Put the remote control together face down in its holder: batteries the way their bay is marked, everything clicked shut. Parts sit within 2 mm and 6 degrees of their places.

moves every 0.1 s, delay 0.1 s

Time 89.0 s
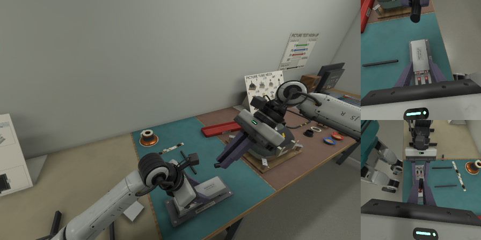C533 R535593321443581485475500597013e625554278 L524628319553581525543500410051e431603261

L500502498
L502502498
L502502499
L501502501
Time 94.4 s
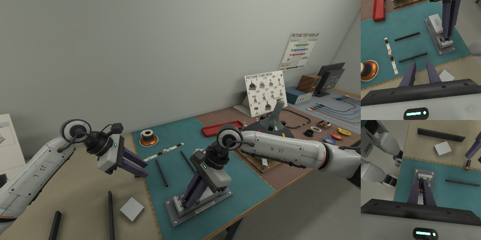C533 R509626308455587478456500590013e608567291 L472615332556581516527500404034e404590259

R501503500495500510500
R500502500
R500502500499500501500
hold
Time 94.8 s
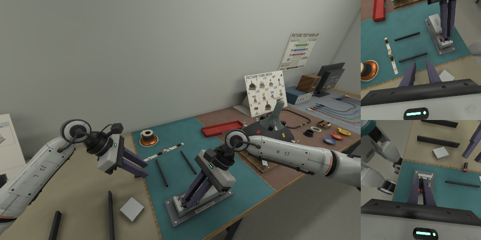C533 R510627308447581474456500590013e611569289 L472615332556581516527500404034e404590259

R500502500
hold
R500503500
R501508500
R502513500500500498500
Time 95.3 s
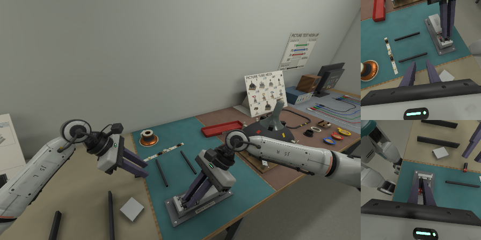C533 R510627308447580474456500590013e611570289 L472615332556581516527500404034e404590259

R502515499
R503515499
L500501501
hold
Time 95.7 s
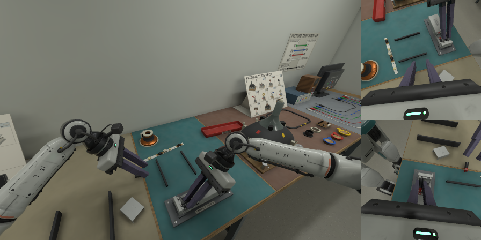C533 R510629308446580474456499590013e611570289 L472615333556581516527500404034e404590259

hold
hold
R503510499
R502506500
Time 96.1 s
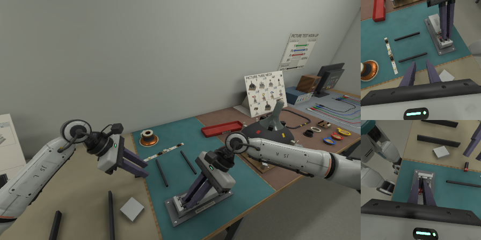C533 R510629308446580474456500590013e611570288 L472616332556581516527500404034e404590259

R501503500500500498500
R500500500501500499510
R500499500501500499506
hold
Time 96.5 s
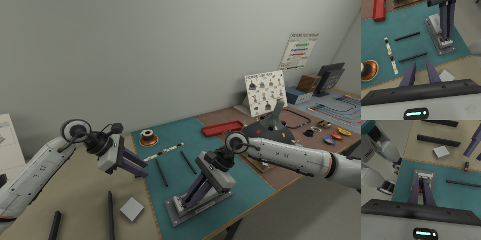C533 R510628308447581474456500590013e611570288 L472615332556581516527500404034e404590259

R500499500500500500500
hold
hold
hold
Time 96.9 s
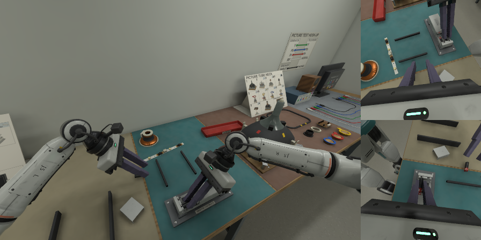C533 R510628308447581474456500590013e611570288 L472615332556581516527500404034e404590259

hold
hold
hold
R502488502500501500500 L489503503500501500500
R502476502500502500540 L477505506500502501500
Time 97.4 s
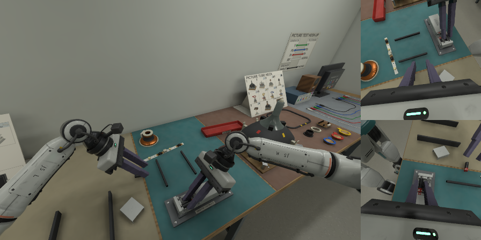C533 R510628308447581474456500590019e611569288 L471616332556581515527500404034e403590259

R493473500500508499540 L464507510500503500500
R482476498500514499540 L457509512500504500500
R475485497500517499540 L461507510500504500500
R474494496500518500536 L472505507500503501500
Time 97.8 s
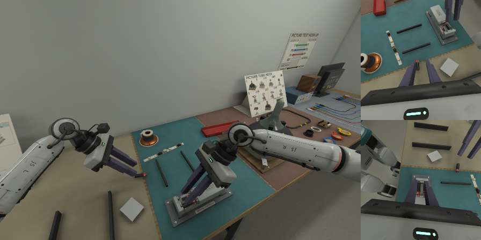C533 R505617308445582483471500596044e611566290 L455619337556582512522500402034e400586259

R478498496500515500500 L485503504
R484498498500511500500 L496501501
R491499499500506500500
Re499496502 L500501500500500500500
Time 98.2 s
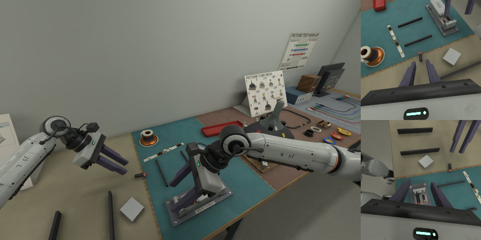C533 R496615307443582495490500600070e607566292 L449620338556582511520500402034e399585259

hold
hold
hold
hold
L509508502
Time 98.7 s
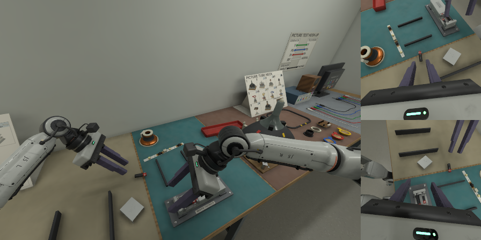C533 R496615307443582495491500600070e608565292 L449620338556582511520500402034e399585259

L518517504
L524525506500499500500e516513503
L527528507e518514503
L522524505e514510502
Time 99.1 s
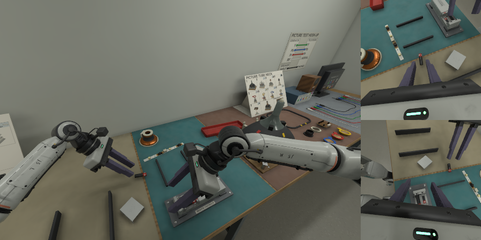C533 R496615307443582495491500600070e608565292 L458628340556582511520500402034e405589261

L513517503e509507500
L506509501
hold
hold
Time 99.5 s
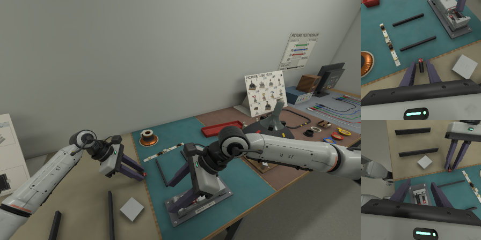C533 R496616307443582495491500600070e608565292 L463635341556582512520500402034e408591261

L500499500500500500473
hold
hold
hold
hold
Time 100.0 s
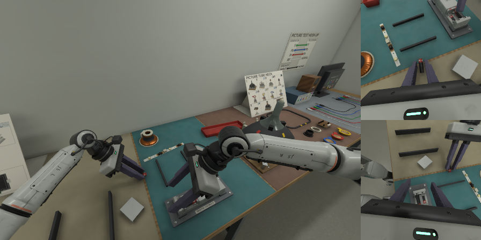C533 R496616307443582495491500600070e608565292 L463635341556582512521500402016e408591261

hold
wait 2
R495501499500504500500 L499490500
R488502498500508499500 L497478500
R482502497500512499500 L496465499
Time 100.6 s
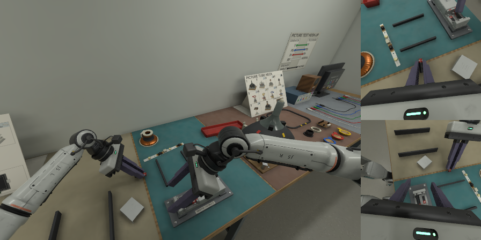C533 R495616306443582497495500600070e606565293 L463631341556582512521500402013e407590262

R477502496500516499500 L496457499
R475503495500517499500 L497462499
R475503496500517499500 L498473500
R476504496500518499500 L500486500
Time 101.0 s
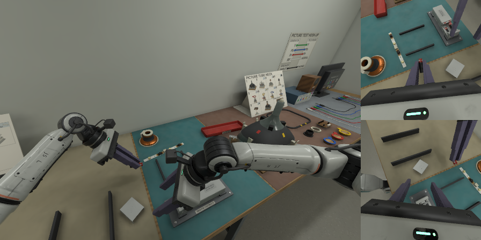C533 R484617305445583510518500598070e594569299 L461615341556582512521500402013e404584264

R476503496500518500500 L500496500
R476503495500517500500
R477503495499517499500
R481502497499514500500
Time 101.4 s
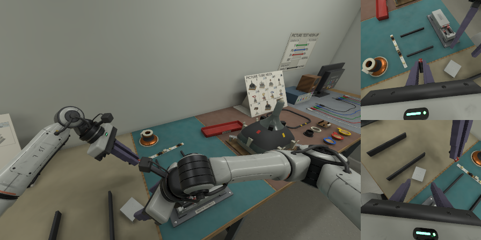C533 R474619303451584524544500590070e577573302 L461613341556582512521500402013e404583265

R487501498500510500500
R494501498
hold
R500500500500500500500
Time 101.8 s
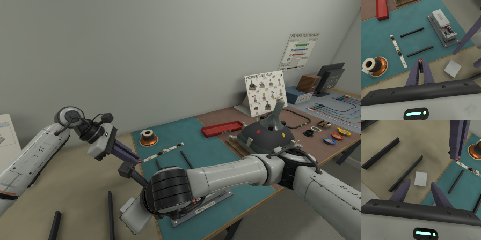C533 R469619302455584530555500584070e571575303 L461613341556582512521500402013e404583265

R500500500
R499502501
R495510503
R490519506
R487526509
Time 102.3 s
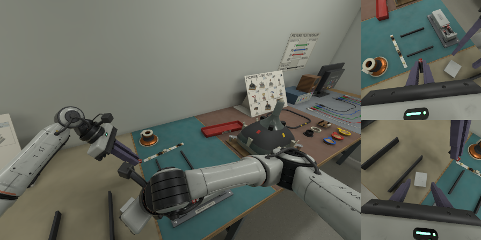C533 R467622303455584530555500584070e569577302 L461613341556582512521500402013e404583265

R485528510
R487523508
R492516506
R496508503
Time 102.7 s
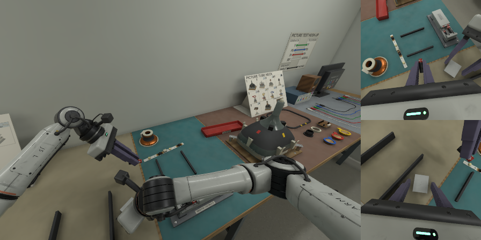C533 R462632306455584530555500584070e566581301 L461613341556582512521500402013e404583265

R499502501
hold
R500500500500501500473
hold
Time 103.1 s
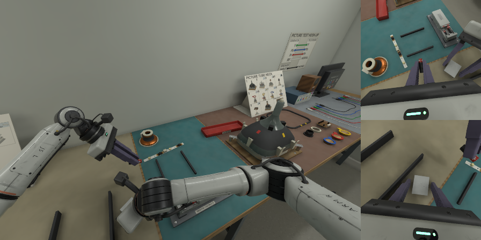C533 R461634307455584530555500584070e565582300 L461613341556582512521500402013e404583265

hold
hold
hold
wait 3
R501489500e501492504
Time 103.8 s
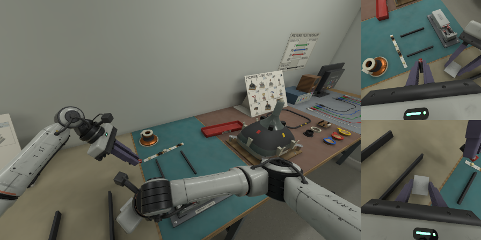C533 R461634307455584530555500583051e565582300 L461613341556582512521500402013e404583265

R504478499500499500500e503487506
R512469497500498500500e511483507
R521465495500496500500 L501500499
R533473495500493500500 L508501496500498500500
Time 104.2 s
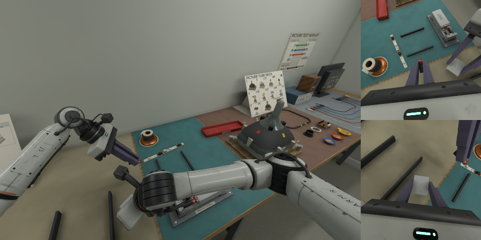C533 R463626306454584530554500584051e567577302 L461613341556582512521500402013e405583265

R543485495500490500500 L517503491500496500500
R548493495499489500500 L528505485500495500500e504516492
R548496494499489500500 L536506481500493500500e507519491
R548497494500489499500 L540506480500492500500e509518492
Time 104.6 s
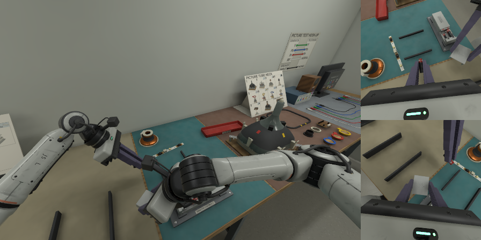C533 R484617304450584522540500592051e595570298 L470615336555582516527500404013e406589261

R548497495500489499500 L540506479500493500500
R549497495499489500500 L539507479499493499500
R549497494499489500500 L538506480499493499500
R548496495500489499500 L530505484500494500500
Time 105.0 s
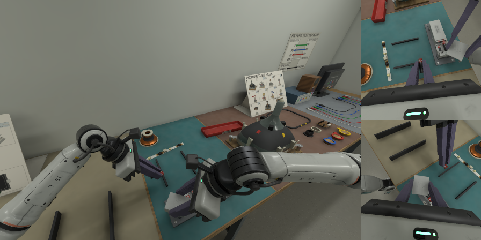C533 R506615301447584513524500597051e619562283 L488618327553582522539500408013e411596259

R549497495500489499500 L521503489500496500500
R549497495500489500500 L511501494
R546497495500489500500
R537498496500491499500
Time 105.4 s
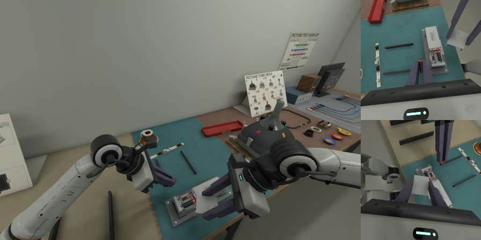C533 R527614299445584505508500600051e634554263 L496619323552582525543500410013e413598259

R526498497500494499500
R514499498500496500500
hold
hold
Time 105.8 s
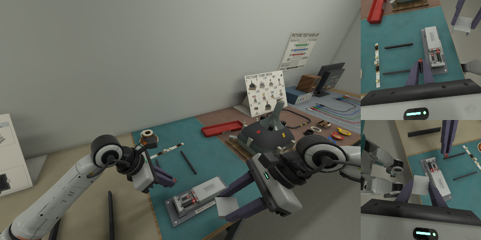C533 R537613298445583500500500600051e637551257 L496619323552582524543500410013e413598259

hold
L509502495499500503500
L519503490497499507500
L528505485496499510500
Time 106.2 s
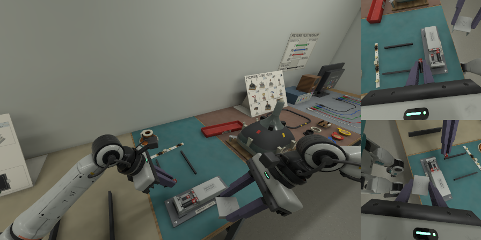C533 R537613298445584500500500600051e637551257 L499619321549584523543500410013e417597262

L532507483495500511500e535496519
L523512488497500507500
L511515494499500503500
L504511499
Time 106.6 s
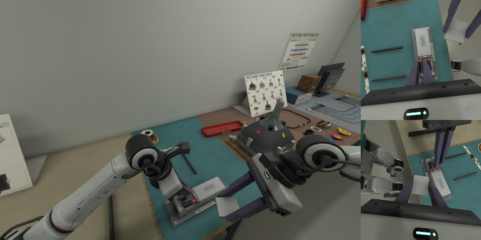C533 R537613298445584500500500600051e637551257 L510624315538591519544501410013e427597266

L503505501501500497500
L502503500504500491500
L500503500506500487500
L500503500504500490500
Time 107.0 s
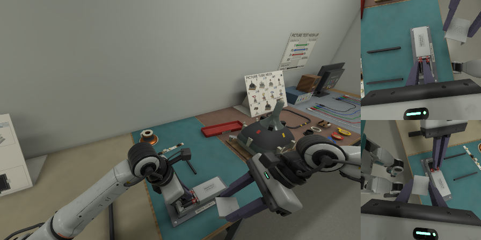C533 R537613298445584500500500600051e637551257 L511626316543588522544500410013e425599263

L499503500502500495500
hold
hold
hold
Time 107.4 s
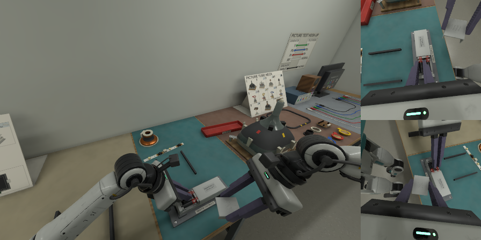C533 R537613298445584500500500600051e637551257 L510627316552582525544500410013e420603257

L500502500500500501510
L500502500500500501506
hold
hold
hold
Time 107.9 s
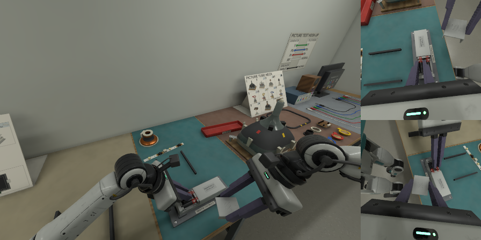C533 R537613298445584500500500600051e637551257 L510627316552582526544501410016e421603257

hold
hold
hold
L502494499
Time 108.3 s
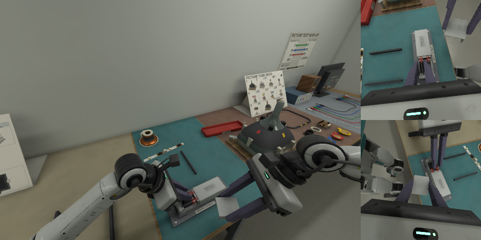C533 R537613298445584500500500600051e637551257 L510627316551582526544501410019e421603257

L503488500499500500481
L503489500
hold
hold
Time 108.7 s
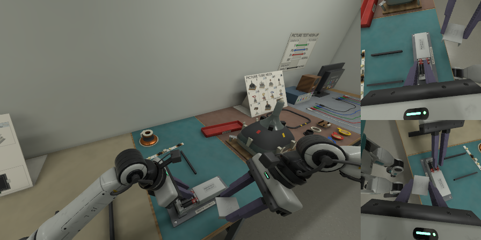C533 R537613298445584500500500600051e637551257 L511623316552582525544500410011e421601259

hold
hold
L500501500
L500504500
L500507500
